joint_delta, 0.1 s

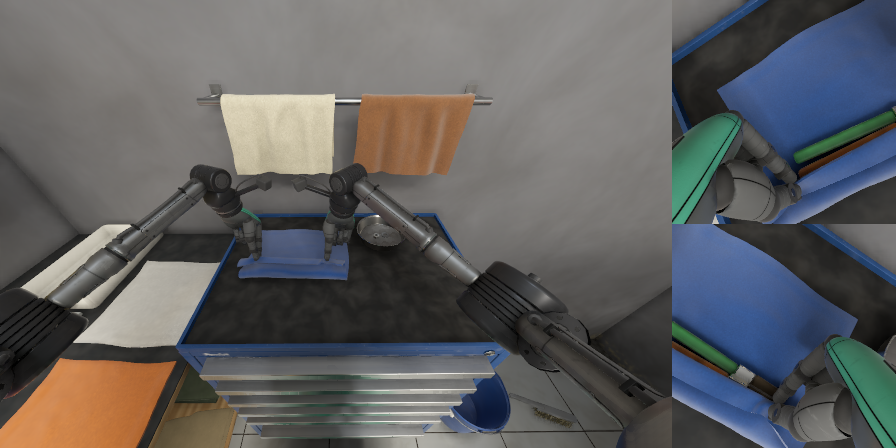R joints 61 8 -51 71 48 -95 50, 517 22 155, -48 17 -86, 87 0 -49, 0, tips 15 41 125, 16 57 126, 7 45 63, -10 42 56, -22 42 51. L joints 56 38 -45 81 62 -93 34, 520 207 155, -49 -17 -86, -87 1 49, 0, tips 15 -37 125, 16 -52 126, 6 -45 63, -10 -43 56, -22 -42 51. Torso joints 360. Base. Head 0 36. Camera 100 0 579, 79 0 -61, 0 -100 0

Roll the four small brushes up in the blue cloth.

R510490500471500509487500t502523491i504478491m500500500r500500500l501499500 L510487496472496504488500t502475490i505524488m500500501r500500500l500500500 B500500500 E499500
